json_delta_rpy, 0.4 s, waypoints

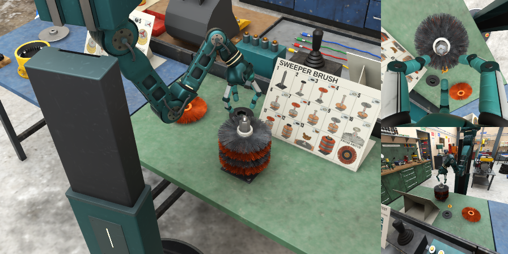R 325 -273 277, -12 -6 -99, -7 100 -5, 67, tips 0 -41 152, 36 21 152, -36 21 152. Base. Camera -794 -607 1217, 68 32 -66, 36 -93 -7

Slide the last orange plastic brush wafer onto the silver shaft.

{"arm": {"position": {"x": 89.4, "y": 95.7, "z": -54.1}, "rotation": {"roll": -0.4, "pitch": 5.3, "yaw": 16.4}, "thumb": {"thumb_x": 0.0, "thumb_y": -0.1, "thumb_z": 0.0}, "index": {"index_x": -0.2, "index_y": -0.6, "index_z": -0.1}, "middle": {"middle_x": -0.1, "middle_y": 0.5, "middle_z": 0.0}}}
